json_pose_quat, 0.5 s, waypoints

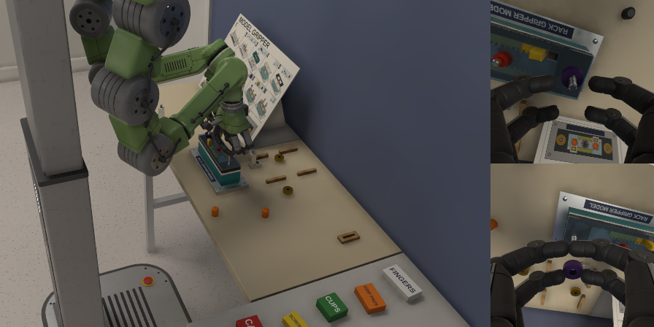R 339 -71 119, 7 2 -100, -25 97 0, 0, tips 18 -10 128, 18 4 127, -18 17 130, -18 -16 130. L 352 86 84, 0 2 -100, -27 96 2, 31, tips 19 23 130, 18 -24 130, -18 -22 130, -18 22 130. Base. Camera -235 -1213 1050, 38 70 -60, 90 -42 8
{"right": {"position": [0.339, -0.071, 0.119], "rotation": [0.038, -0.128, 0.991, 0.004], "gripper": 0.000, "thumb": [0.018, -0.010, 0.128], "index": [0.018, 0.004, 0.127], "middle": [-0.018, 0.017, 0.130], "ring": [-0.018, -0.016, 0.130]}, "left": {"position": [0.352, 0.086, 0.084], "rotation": [0.003, -0.134, 0.991, 0.010], "gripper": 0.031, "thumb": [0.019, 0.023, 0.130], "index": [0.018, -0.024, 0.130], "middle": [-0.018, -0.022, 0.130], "ring": [-0.018, 0.022, 0.130]}, "base": [0.000, 0.000, 0.000]}

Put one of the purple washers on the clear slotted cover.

{"right": {"position": [0.319, -0.072, 0.110], "rotation": [0.032, -0.128, 0.991, 0.004], "thumb": [0.018, -0.009, 0.128], "index": [0.018, 0.004, 0.126], "middle": [-0.018, 0.009, 0.126], "ring": [-0.018, -0.008, 0.126]}, "left": {"position": [0.383, 0.124, 0.087], "rotation": [-0.001, -0.355, 0.935, 0.002], "gripper": 0.018, "thumb": [0.019, 0.017, 0.129], "index": [0.018, -0.018, 0.129], "middle": [-0.018, -0.015, 0.129], "ring": [-0.018, 0.016, 0.129]}}
